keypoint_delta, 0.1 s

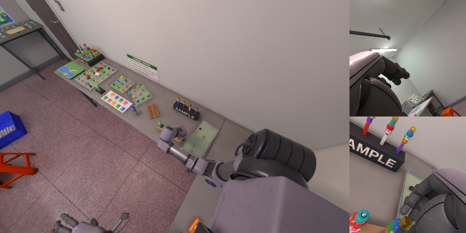R 31 822 325, 0 100 -1, 78 1 62, 21, tips 15 29 124, 22 65 125, 5 65 125, -11 41 65, -27 38 59. L -378 599 -125, -77 61 19, 58 79 -19, 96, tips 15 12 123, 26 -105 124, 5 -106 125, -16 -106 122, -40 -102 103. Base. Camera 983, 0 87 50, 100 0 0

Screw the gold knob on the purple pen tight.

R501498500513501485487501516t500500500i500500500m500501500r500500500l500500500 L500500500 B500500500
